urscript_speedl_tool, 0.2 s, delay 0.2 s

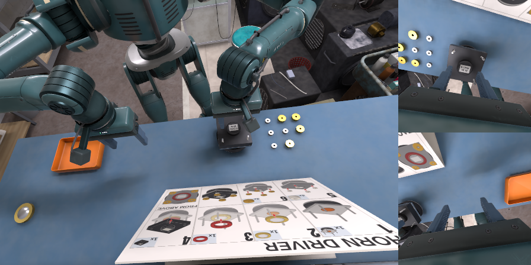R -236 423 197, -1 100 1, -100 -1 -8, 72. L 36 480 266, 0 100 1, -100 0 -5, 56. Base. Camera 587, -12 89 45, 99 13 0

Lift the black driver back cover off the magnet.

speedl(in_tool([0.000, 0.000, 0.000, 0.00, 0.00, 0.00]), a=5) # right
rq_move(88) # right
speedl(in_tool([0.000, 0.000, 0.018, 0.00, 0.00, -0.02]), a=5) # left
rq_move(125) # left
set_base([0.000, 0.000, 0.00])
